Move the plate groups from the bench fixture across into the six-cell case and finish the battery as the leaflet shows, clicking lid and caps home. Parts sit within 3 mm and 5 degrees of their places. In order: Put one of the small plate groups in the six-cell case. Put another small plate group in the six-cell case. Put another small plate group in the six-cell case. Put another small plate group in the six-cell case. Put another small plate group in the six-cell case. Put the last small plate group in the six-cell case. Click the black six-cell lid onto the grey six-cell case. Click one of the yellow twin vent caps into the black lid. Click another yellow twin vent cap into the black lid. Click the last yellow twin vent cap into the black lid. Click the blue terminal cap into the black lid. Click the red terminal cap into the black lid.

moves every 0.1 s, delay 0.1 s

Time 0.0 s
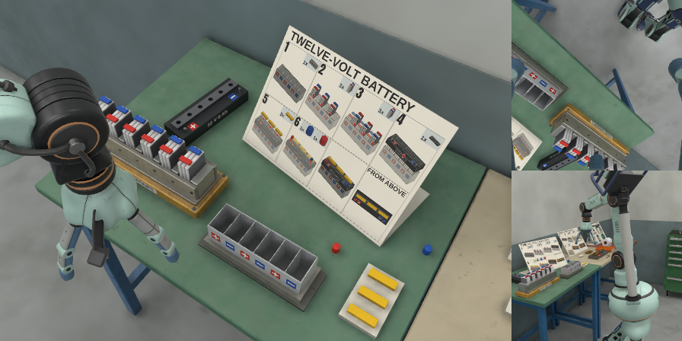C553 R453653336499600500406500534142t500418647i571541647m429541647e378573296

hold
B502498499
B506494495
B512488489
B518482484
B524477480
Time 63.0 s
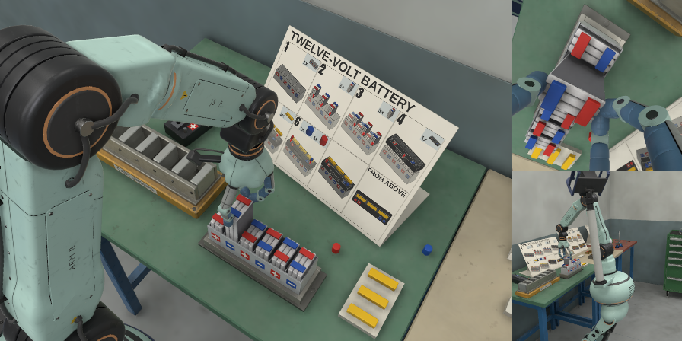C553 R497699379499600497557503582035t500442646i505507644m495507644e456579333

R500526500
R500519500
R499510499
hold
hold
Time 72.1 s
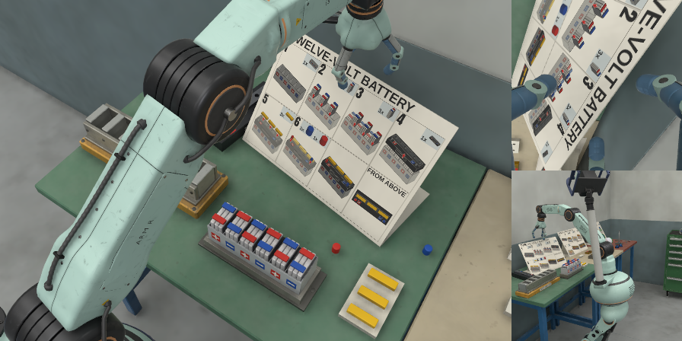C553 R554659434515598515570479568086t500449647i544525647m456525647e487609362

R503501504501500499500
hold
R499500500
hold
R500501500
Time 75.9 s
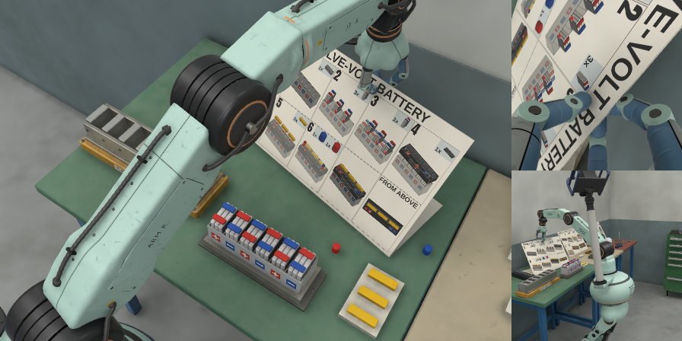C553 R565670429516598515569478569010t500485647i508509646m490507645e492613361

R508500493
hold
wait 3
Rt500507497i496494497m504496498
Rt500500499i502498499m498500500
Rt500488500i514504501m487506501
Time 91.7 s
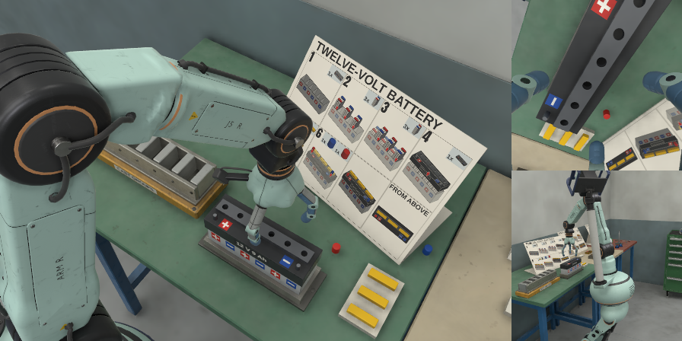C553 R512691366500600500557499582097t500443646i548528646m452528646e454576325

R546505468t500505500i489494500m511494500
R547507466t500506500i490494500m510494500
R546508466t500508500i490494500m510494500
R547509465t500511500i490494500m510494500
R545513467t500512500i491494500m509494500
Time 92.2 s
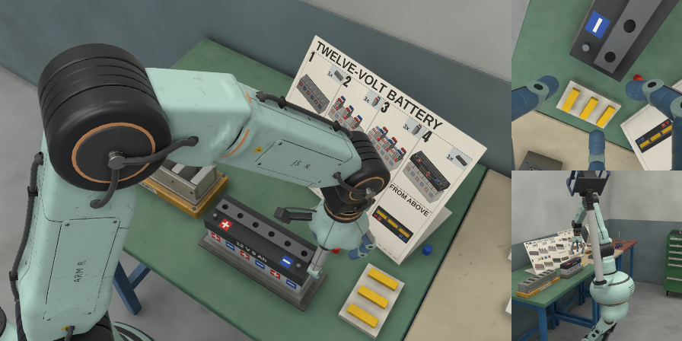C553 R536694348499600501557500582066t500453646i533519647m467519646e467580327

R539524471t500512500i496497500m504498500
R531535478t500512500i497498500m504498500
R520542487t500502500i495497499m505497499
R510542494t500509497i484491494m515491494
R503534498t500504499i496498499m503498499
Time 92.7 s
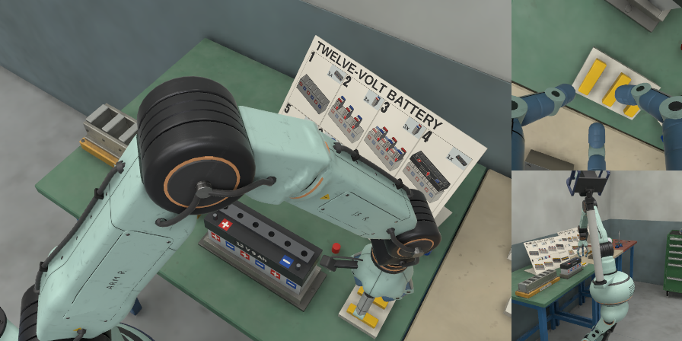C553 R553710336499600501557500582042t500467646i524513646m476514646e486589326

R500523499t500511497i491495496m509495496
R499512500t500499502i508505503m492504503
Rm493504503
hold
hold
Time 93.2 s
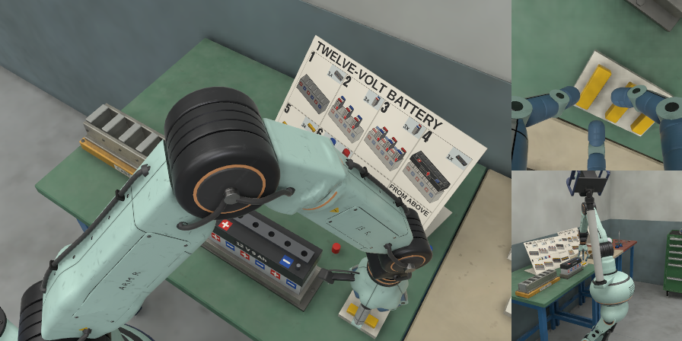C553 R553718336500600500557500582039t500472647i524514646m476513646e492594327

R501509500
R501518501
R501521501
R501517500
R500510500
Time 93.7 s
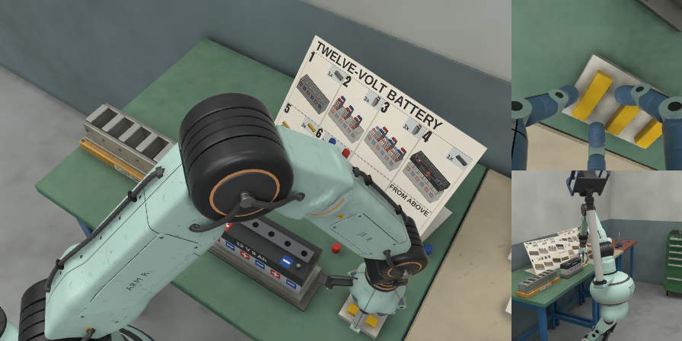C553 R553725336500600500557500582041t500471647i525514646m476514646e496597328

hold
hold
hold
Rt500512500i490494500m510494500
Rt500513500
Rt500513500i490494500m511494500
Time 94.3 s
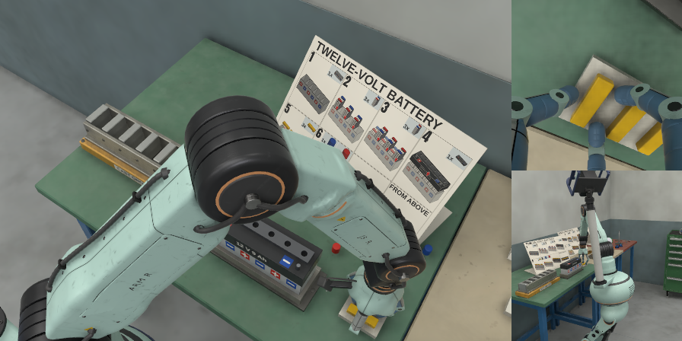C553 R553727336500600500557500582030t500477647i520512647m480511647e497598328

Rt500502499m506497500
Rt500511494i489493493m511493493
Rt500520488i480486485m520486485
Rt500526485i475484480m526483479
Rt500527485i482485486m519485485
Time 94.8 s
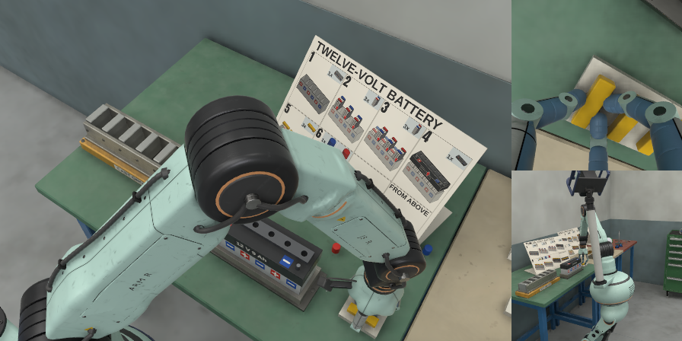C553 R553727336500600500557500582012t500480647i507508642m493508643e497598328

Ri487485489m513485488
Rt500525486
Ri488484489m512484488
hold
Rt500526485i489483490m511483489
R500493500499500500500
R500481500498500501500
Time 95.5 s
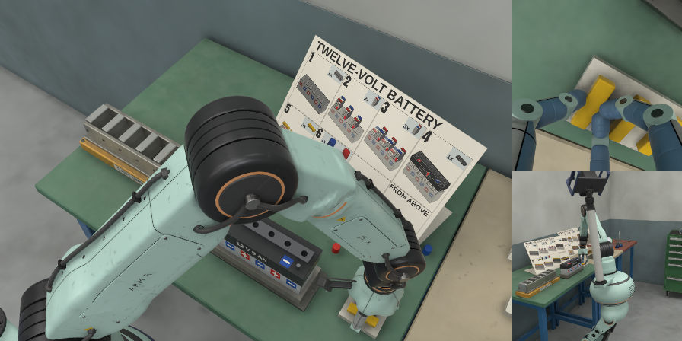C553 R553726336500600500557500582011t500480647i506508642m494508642e496597328

R500467501498500501500i491483490
R500455501498500501500t500527484i491482490m510482489
R495447503498500501500
R487447508
R475456517i492482491m509482490
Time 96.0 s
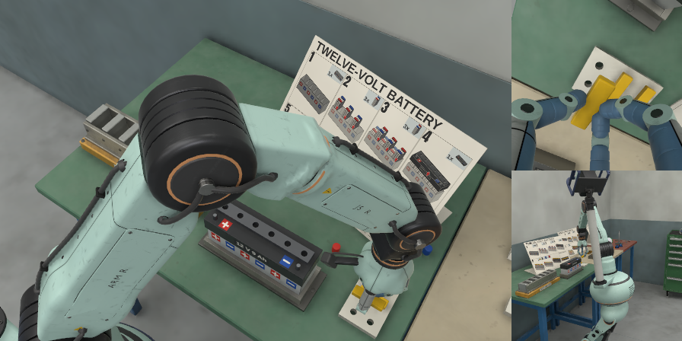C553 R551702338499600497557503582011t500480647i506508642m494508642e483587327

R461471526
R452485533
R448495535t500527483i494481491m508481490
R446500536
R446501537t500528483m507481491
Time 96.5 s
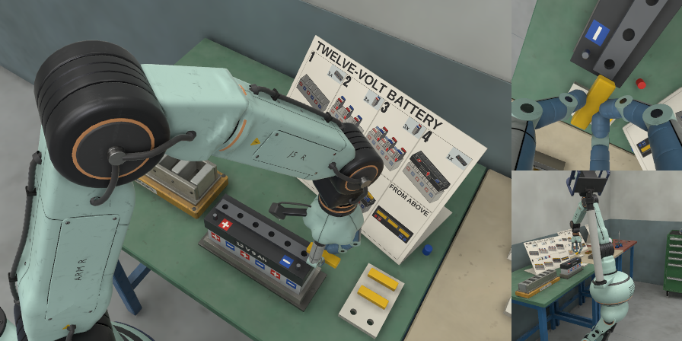C553 R526693355499600496557504582011t500480646i506508642m494508642e463579328

R446501537
R446501536501500502500i495481492m506481492
R447501536
R451501533i496481492m505481492
R462503526
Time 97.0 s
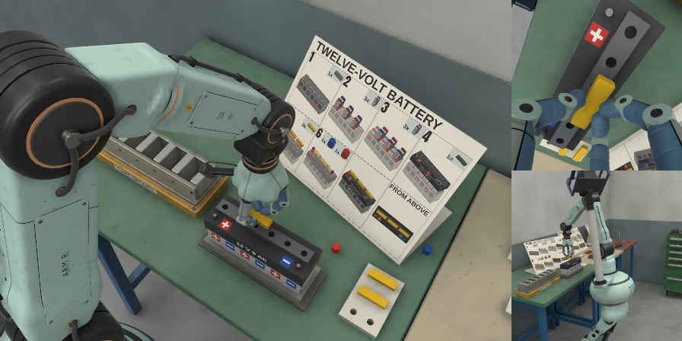C553 R498693374499600496557504582011t500480646i506508642m494508643e452576327

R476509516t500526486i483486485m517486484
R489510509
R496506503
hold
R500500500
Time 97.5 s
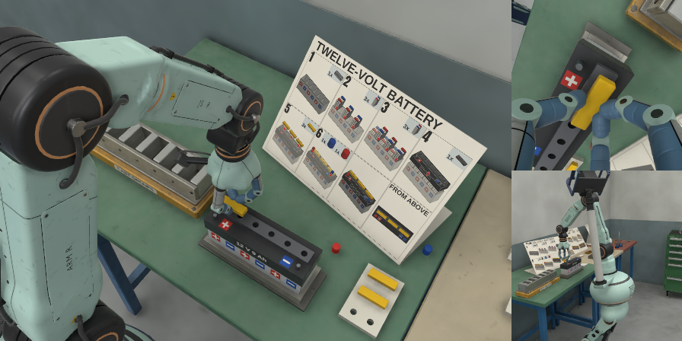C553 R491696378498600496557504582010t500480646i506508642m495508642e452577329

hold
hold
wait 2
R500500501
hold
hold
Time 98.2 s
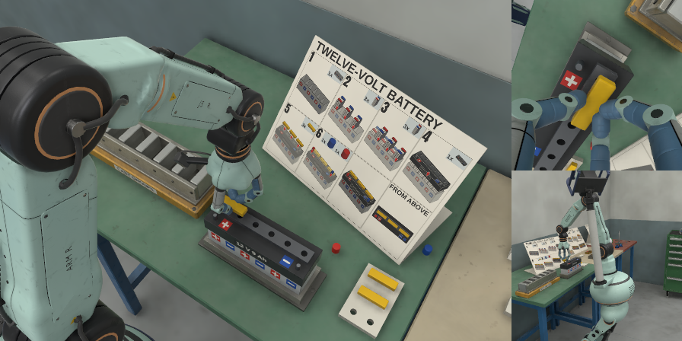C553 R491696379498600496557504582010t500480646i506508642m495508642e452577329

Ri484486486m516486486
R500501500
R500504499
R500507498
R500507498501500499500
R500506499m516485486
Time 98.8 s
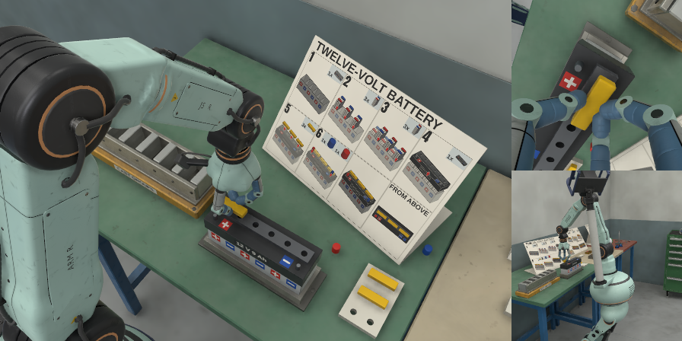C553 R491698378498600496557504582011t500481646i505509642m495509642e453577330

R500503500
hold
hold
R500503500
R500505500
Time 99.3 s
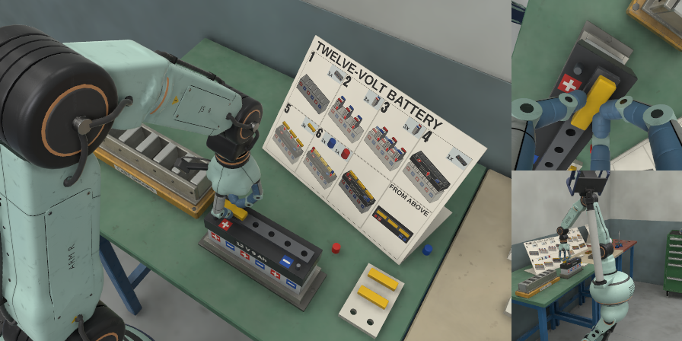C553 R491700378499600497557503582011t500481646i505509642m495509642e453577330

R500507500
R500509500
R500508500
Rt500525487
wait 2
R500503500
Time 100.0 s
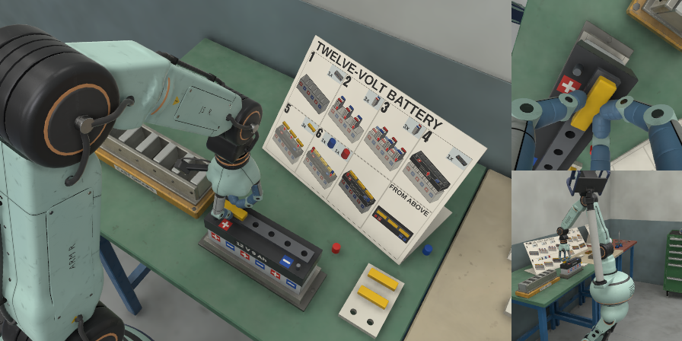C553 R491700378499600497557503582011t500481646i505509641m495509642e454577331

R500499500
R500498500
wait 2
Rt500513494i492492494m509492494
Rt500500499i499500500m501500500
Rt500498500i502501500m498501500
Rt500496500i503502500m497502500
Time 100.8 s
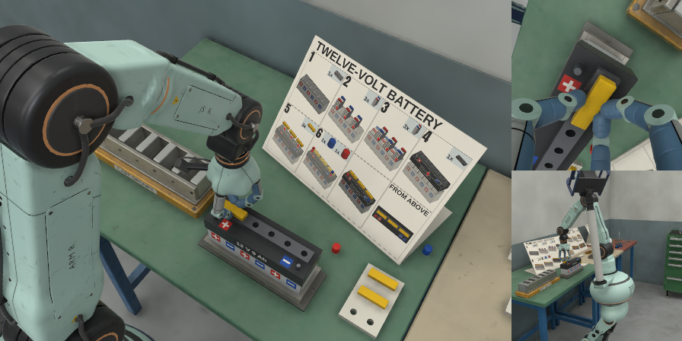C553 R491700378499600497557503582015t500479647i507510642m493510643e453577330

Rt500492500i510504501m489504501
Rt500492500i514504503m486504503
Rt500496500i513503503m487503503
Ri509501503m491502502
R501494500
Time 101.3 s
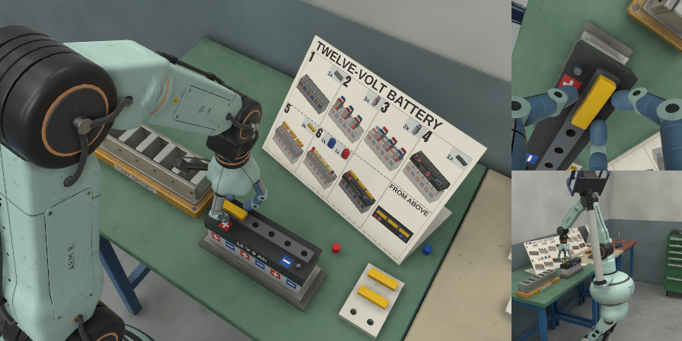C553 R491700378499600497557503582037t500471647i521514645m479514645e453577330

R502482499501500499500i503500501m497500501
R513480493502500499500
R532487483502500499500
R548495477
R554499475
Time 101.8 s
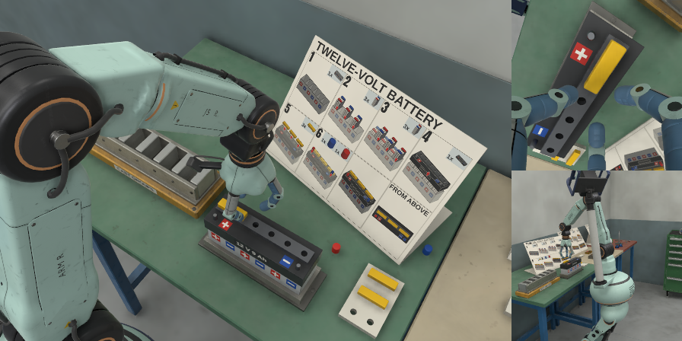C553 R503693372500600500557500582041t500471647i524514646m475514646e453576326

R557500473
R556501473
R556501473
R556501473
R556502473
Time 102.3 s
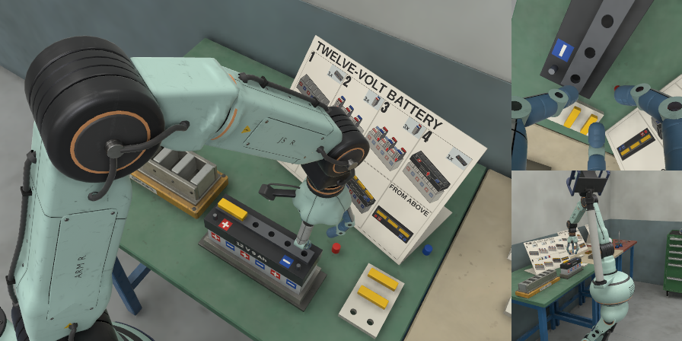C553 R531693359499600501557500582041t500471647i524514646m475514646e465580329

R556504472
R550514476
R542530480
R530542487
R516548493
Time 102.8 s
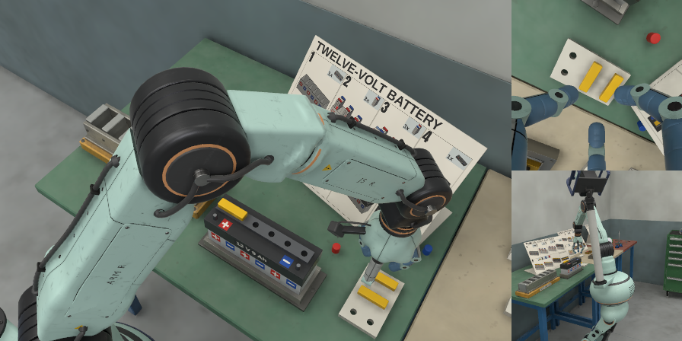C553 R558704346499600500557500582041t500471647i525514646m475514646e489592329

R505543498
R500533499500499499500
R499521500
R500508500500500499500
hold
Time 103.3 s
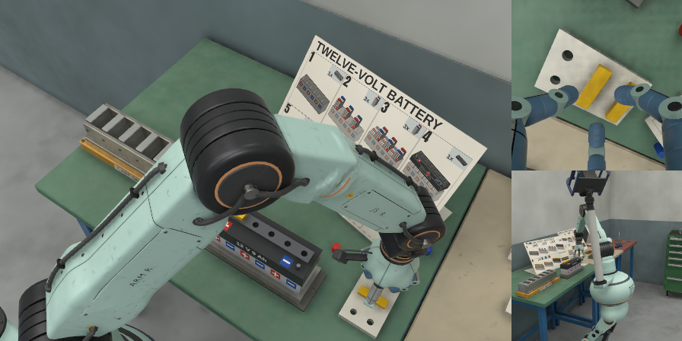C553 R560719345500600500556500583041t500471647i525514646m475514646e496598331

hold
hold
R500509501500501500500
R500518502
R500520501
R500516500
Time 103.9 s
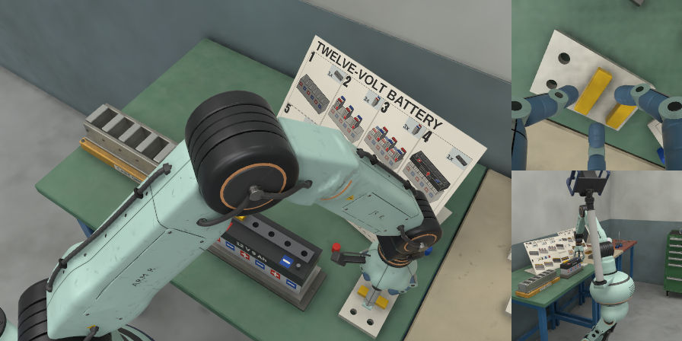C553 R559723345500600500557500582041t500471647i525514646m475514646e498600332

R500510500
hold
hold
hold
Rt500512500i490494500m510494500
hold
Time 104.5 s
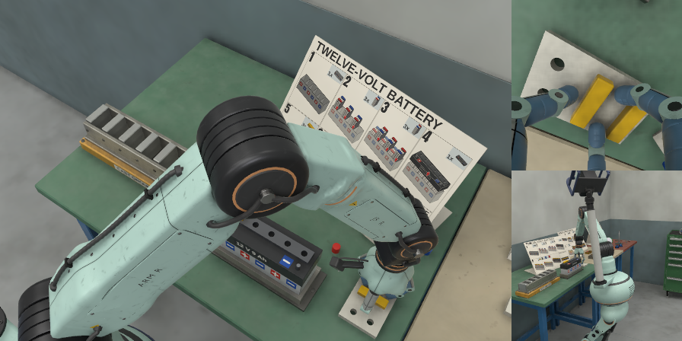C553 R560727345500600500557500582040t500472647i524514646m476514647e500602332

Rt500512500i490494500m511494500
Rt500501499m506497499
Rt500510495i489493494m510493494
Rt500520489i480487485m519487486
Rt500526485i475484480m525484480
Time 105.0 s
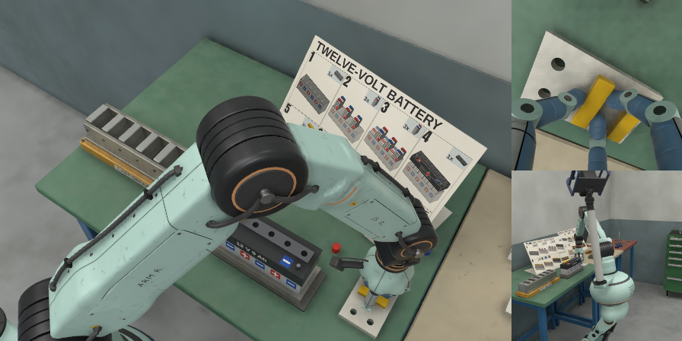C553 R560727345500600500557500582020t500479647i514509647m487509646e500602332

Rt500526485i482485485m518486485
Rt500528485i487484489m514484488
Rt500526486
Ri488483489m513483489
hold
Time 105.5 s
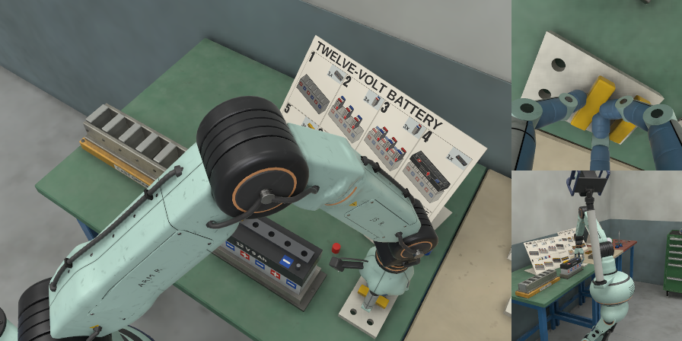C553 R560727345500600500557500582011t500481646i506508642m494508642e500602332

hold
R500488501499501501500t500527485i489482489m512482488
R500474501498501501500
R500460500498500501500t500526486i482485485m518485485
R498451500498500502500
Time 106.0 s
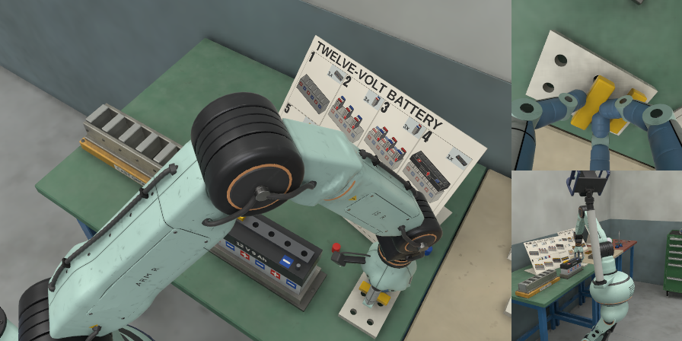C553 R560722346499600499558501582011t500480646i506508642m494508642e498600332

R491448503
R482450507
R467462514500499500500
R453475520
R445488523
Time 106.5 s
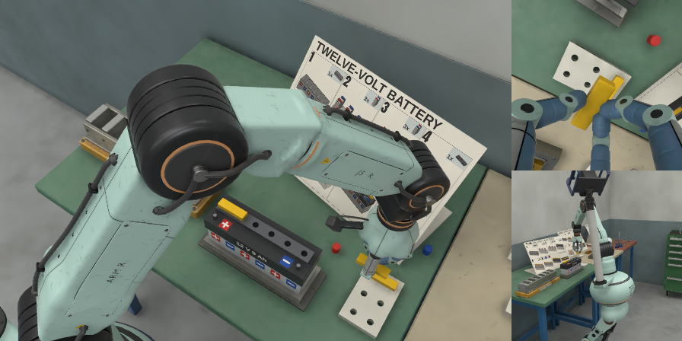C553 R549695350499600497557503582011t500481646i506509642m494509642e477585330

R443497524
R443501524
R442501525
R445500523
R453501520
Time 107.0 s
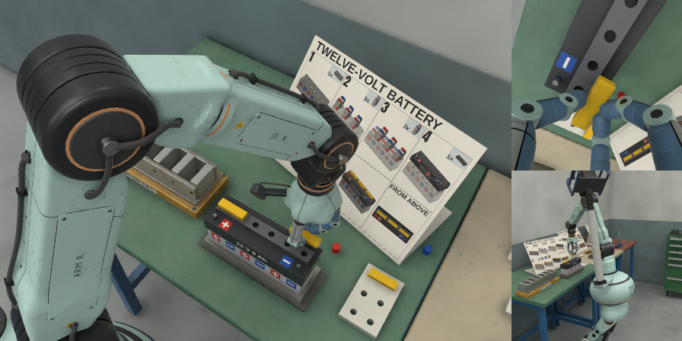C553 R518693363499600497557503582011t500481646i506509642m495509642e458578328

R467506514
R482511508
R493508503
R498503501500499501500
hold
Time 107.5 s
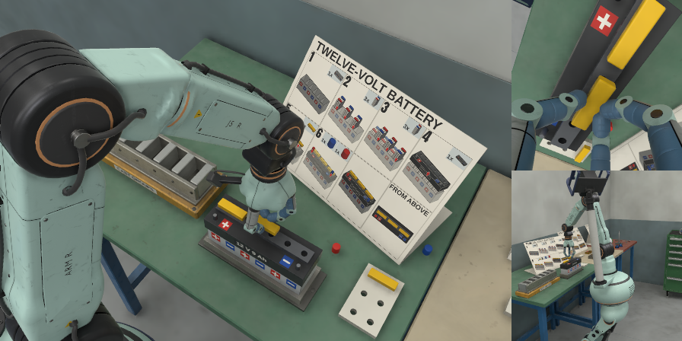C553 R506696368499600497557504582011t500481646i506509642m495509642e456577328

hold
R500504500501501500500
R500508500
R500508500500501499500
R500506500
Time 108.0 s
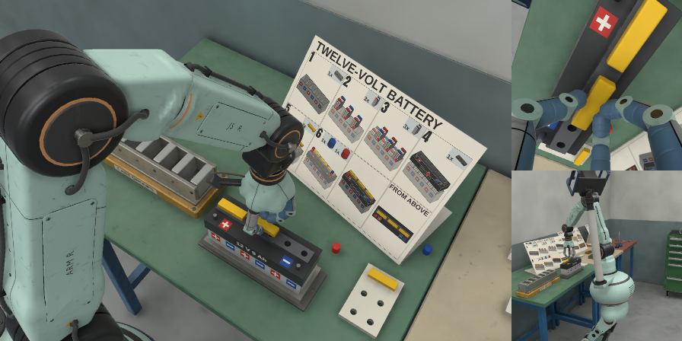C553 R506698368498600497557503582011t500481646i506509642m495509642e457578329

R500503500
R500501500
Rm517483484
hold
hold
R500502500m517484485
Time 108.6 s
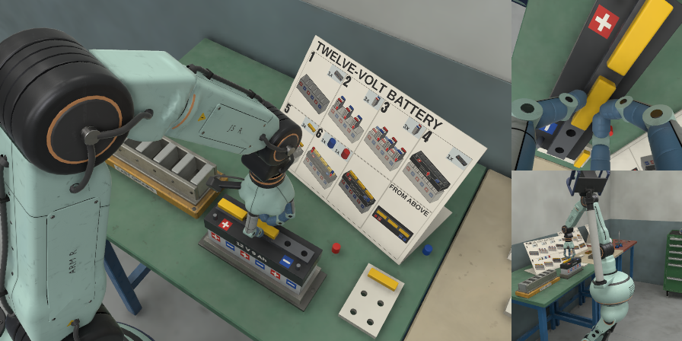C553 R506700368499600497557503582011t500481646i505509642m494509642e457578329

R500505500
R500507500
R500508500
R500508500
hold
hold
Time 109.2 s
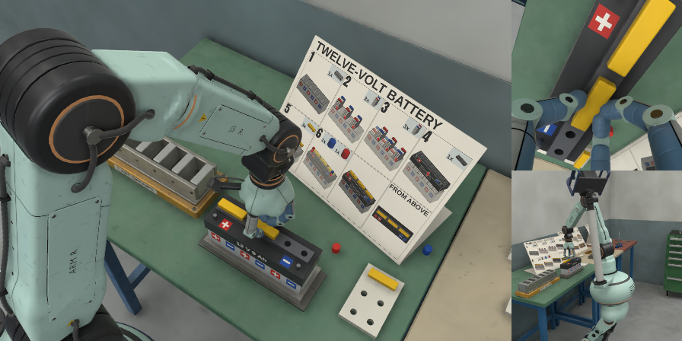C553 R506700368499600497557503582011t500481646i505509642m495509642e458578330

R500503500
R500498500
R500498500
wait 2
Rt500513494i491492493m509492493
Rt500499500i499500500m501500500
Rt500498500i502501500m498501500
Rt500496500i503502500m497502500
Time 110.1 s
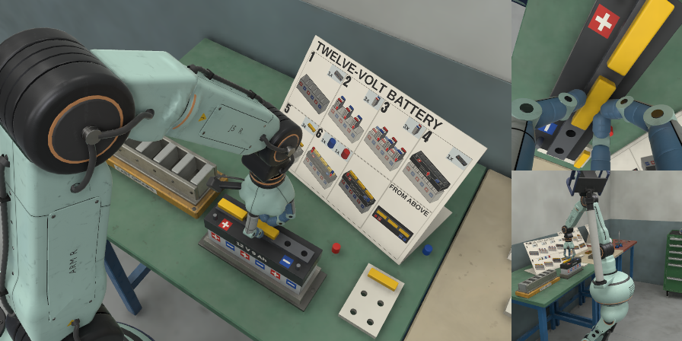C553 R506700368499600497557503582014t500479647i506510643m494510643e457578330

Rt500491499i511504501m489504501
Rt500491500i514504503m486504503
Rt500496500i513503503m487503503
Ri509501502m491501502
R500494500501500500500
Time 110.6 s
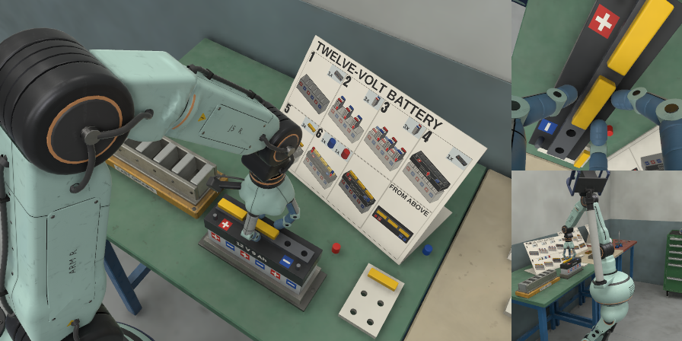C553 R506700368499600497557503582038t500471646i522514646m478514646e457578329

R501482500i503500501
R514480496502500499500
R535487492
R552495488501500500500
R559499487
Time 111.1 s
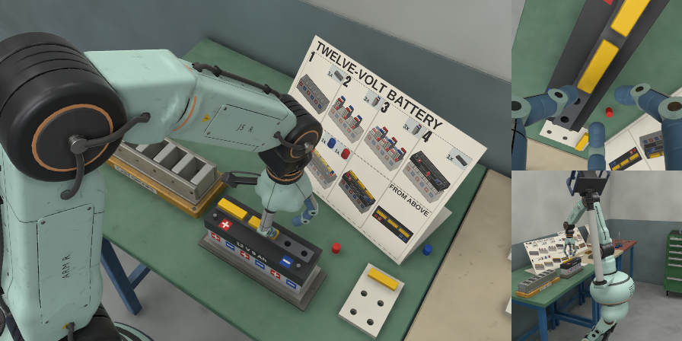C553 R519693365500600500557500582041t500471646i525514647m476514646e460578328

R561500487500501500500
R561501486
R560502486
R560505486
R553515488
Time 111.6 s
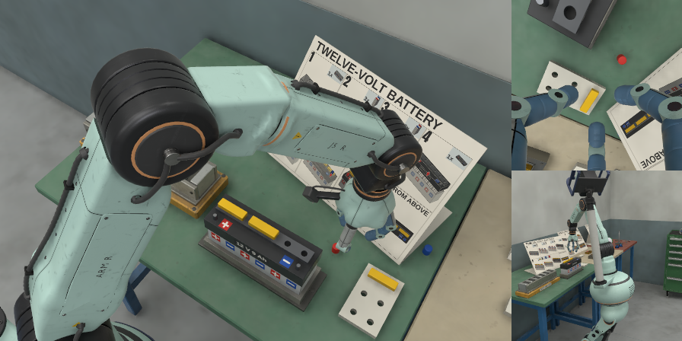C553 R552693358499600500558500581041t500471646i525514647m476514646e481588332

R546530490
R531541494
R516548497
R505544499
R500533501
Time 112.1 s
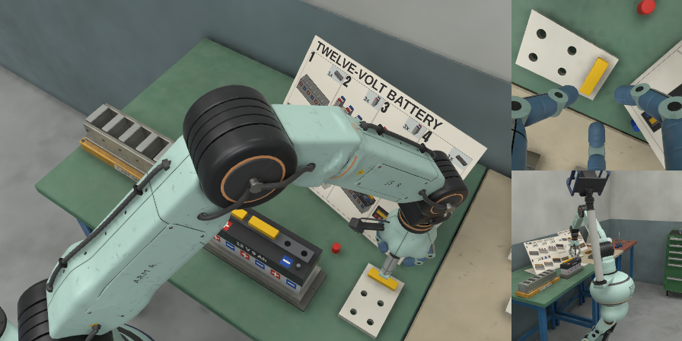C553 R566714354499600500558501581041t500471646i525514647m476514646e498601334

R499519501
R500507500
R500502500
hold
hold
R499509500
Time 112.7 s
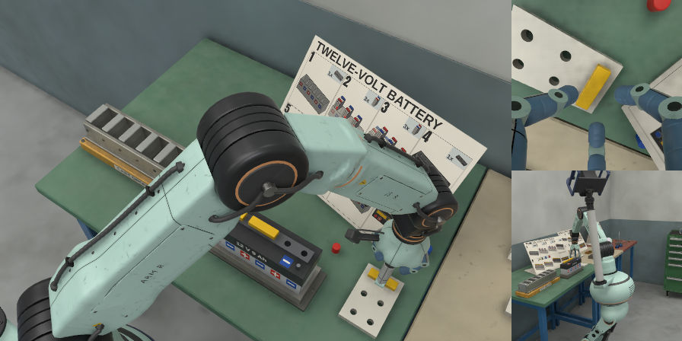C553 R566719354500600500558500581041t500471646i525514647m476514646e500603335

R499517500
R500519501
R500516500500499499500
R500510500
hold
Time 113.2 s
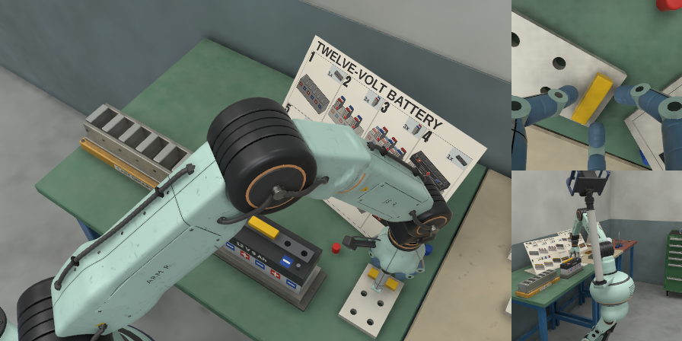C553 R566726354500600500558500582041t500471646i525514647m476514646e503607336

R500500500
hold
Rt500506500i495497500m504498500
Rt500512500i490494500m509495500
Rt500512500i489494500m510494500
Rt500512500i489494500m510494500
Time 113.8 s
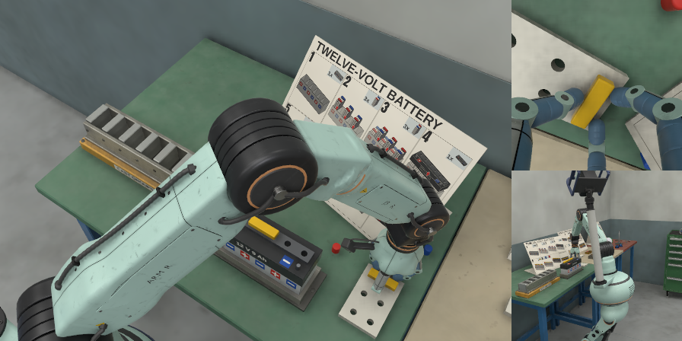C553 R566727354500600500557500582027t500479647i519511647m481511646e503607336

Rt500505498i495497497m504497498
Rt500514492i485490490m514491491
Rt500522486i476483481m523484482
Rt500525484i477482481m524483481
Rt500525486i482485485m517485486
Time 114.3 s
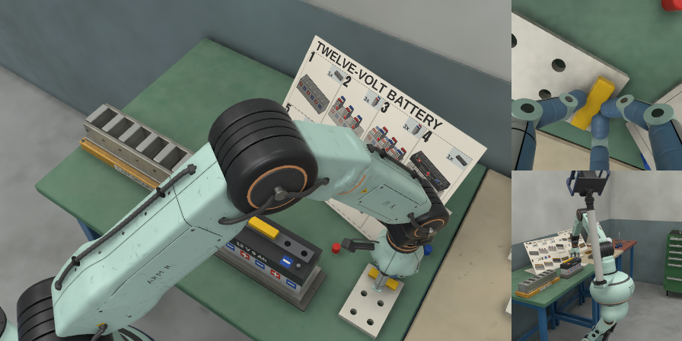C553 R566727354500600500557500582011t500481646i506509642m493509642e503607336

R500498500m516486486
R500488500499500501500t500524487
R500474501498500501500
R500460501498500501500
R498451500498501501500
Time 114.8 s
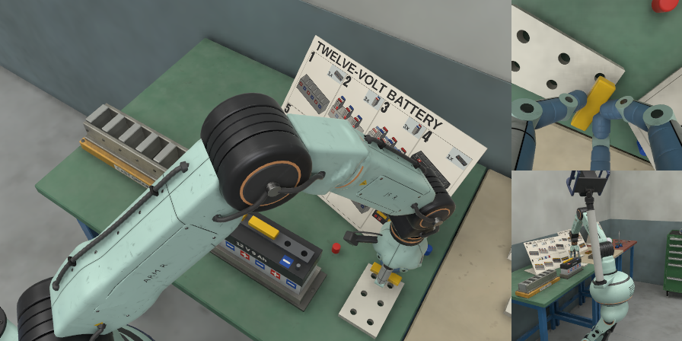C553 R566719355499600498557502582011t500481646i506509642m494509642e501605336

R491447500
R480450501
R463463503
R449476505500499501500
R440489505
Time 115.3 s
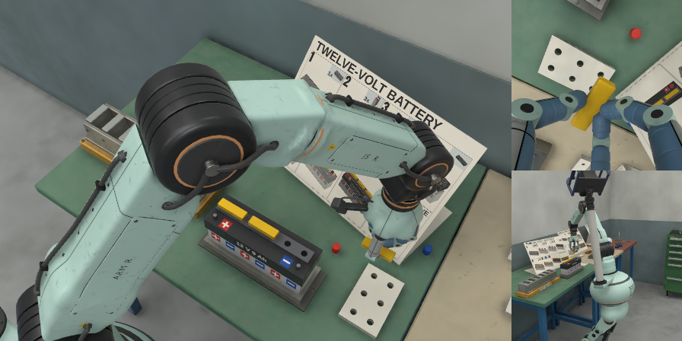C553 R551694356499600497558503582011t500481646i506509642m494509642e481588332

R438497505
R441500504
R447501504
R463506503
R479510502
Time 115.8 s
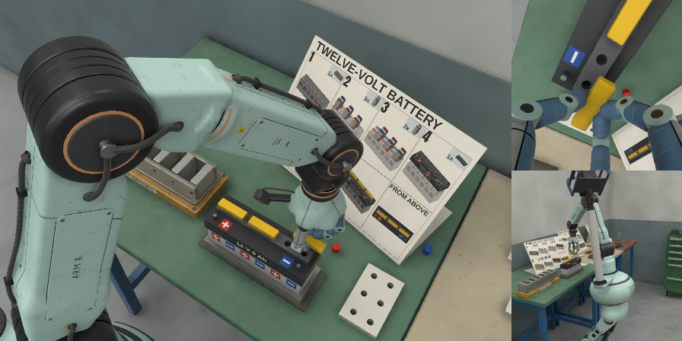C553 R524693358499600497557503582011t500481646i505509642m494509642e464579328

R491507501
hold
hold
hold
R501505500
R501509500
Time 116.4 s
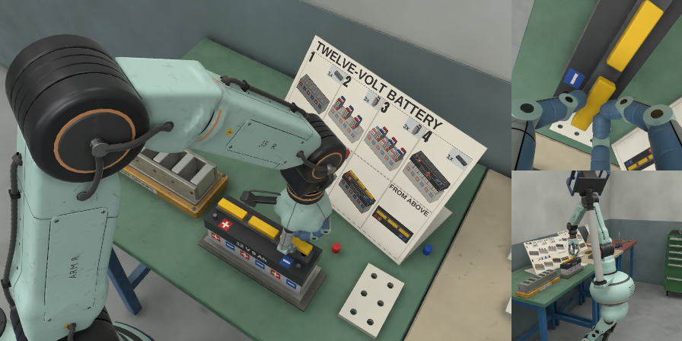C553 R520696358498600497557503582011t500481646i505509642m494509642e462579328

R501509500
R500506500
R500503500
R500501500
hold
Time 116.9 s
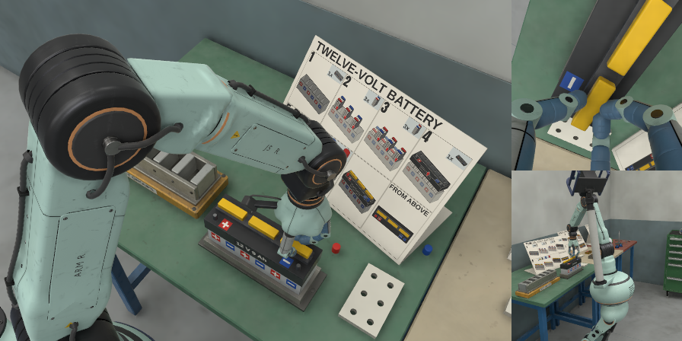C553 R520699358498600497557503582011t500481646i505509642m494509642e464580329

hold
R500503500
R500505500
R500506500
R500508500
R500508500
